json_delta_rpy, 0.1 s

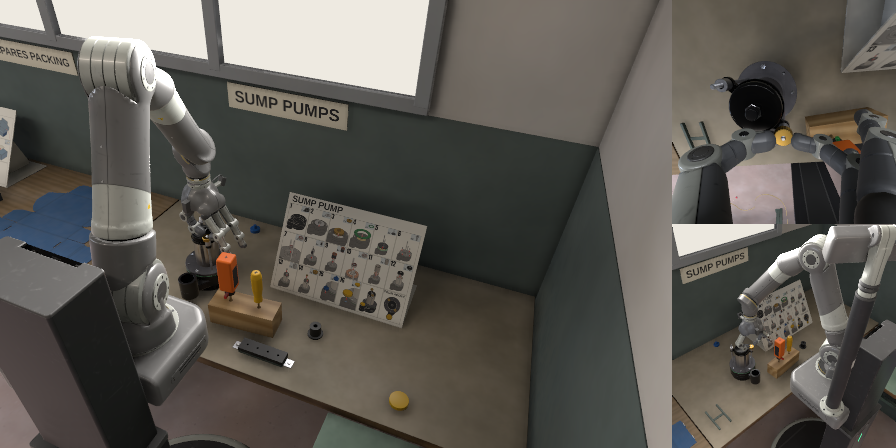R 459 126 197, 0 0 -100, -11 -99 0, 18, tips 0 -22 158, 30 99 175, 0 19 160, -30 99 175. Base. Camera -397 -571 1029, 76 28 -59, 37 -93 4

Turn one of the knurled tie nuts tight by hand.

{"arm": {"position": {"x": -0.1, "y": -0.1, "z": -0.4}, "rotation": {"roll": 0.0, "pitch": 0.0, "yaw": 0.3}, "grip": 0.02, "thumb": {"thumb_x": 0.0, "thumb_y": -1.6, "thumb_z": 0.8}, "index": {"index_x": 0.0, "index_y": 1.1, "index_z": -0.6}, "middle": {"middle_x": 0.0, "middle_y": 3.6, "middle_z": 1.4}, "ring": {"ring_x": 0.0, "ring_y": 1.8, "ring_z": -0.6}}}
